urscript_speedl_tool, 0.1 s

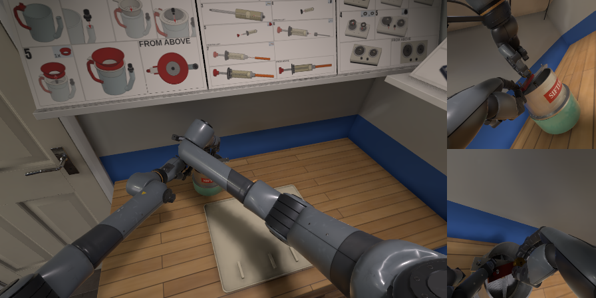R -61 572 611, -2 100 -1, 28 1 96, 17, tips 18 30 123, 25 63 124, 6 64 124, -14 43 56. L -150 624 559, 21 89 41, -40 46 -79, 0, tips 35 -77 94, 29 -110 121, 6 -40 65, -13 -37 60. Base. Camera 744, 0 66 75, 100 0 0

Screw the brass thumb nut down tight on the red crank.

speedl(in_tool([0.000, 0.000, 0.000, 0.00, 0.00, 0.00]), a=5) # right
rq_move(250) # right
set_thumb([0.000, 0.000, 0.000]) # right
set_index([0.000, 0.000, 0.000]) # right
set_middle([0.000, 0.000, 0.000]) # right
set_ring([0.000, 0.000, 0.000]) # right
speedl(in_tool([0.000, 0.000, 0.000, 0.00, 0.00, 0.00]), a=5) # left
rq_move(255) # left
set_thumb([0.000, 0.000, 0.000]) # left
set_index([0.000, 0.000, 0.000]) # left
set_middle([0.000, 0.000, 0.000]) # left
set_ring([0.000, 0.000, 0.000]) # left
set_base([0.000, 0.000, 0.00])
